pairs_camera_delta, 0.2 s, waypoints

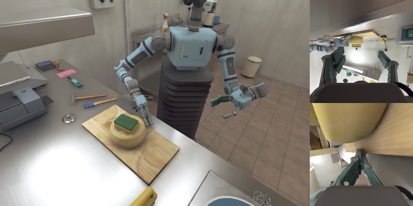R -33 105 844, 41 88 -24, -32 38 87, 0. L 315 32 787, -91 42 -6, 32 61 -72, 90. Camera 639, 5 -78 -62

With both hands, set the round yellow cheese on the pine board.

R: position x=-7 y=+4 z=+1 rotation rx=+0.6 ry=+0.4 rz=+0.9 grip=+1 | L: position x=-2 y=+1 z=-1 rotation rx=+0.1 ry=+0.1 rz=-0.1
